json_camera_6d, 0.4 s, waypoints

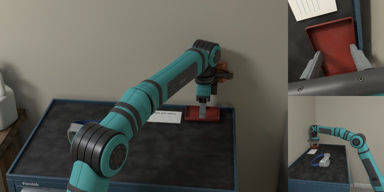R 207 55 1688, 3 87 50, 14 -49 86, 60. Camera 905, -3 -87 -49
{"arm": {"position": [0.207, 0.055, 1.688], "rotation": [-0.989, -0.050, 0.138, 0.145, -0.493, 0.858], "gripper": 0.060}}

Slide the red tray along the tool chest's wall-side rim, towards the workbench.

{"arm": {"position": [0.207, 0.047, 1.683], "rotation": [-0.989, -0.050, 0.138, 0.145, -0.494, 0.857], "gripper": 0.062}}
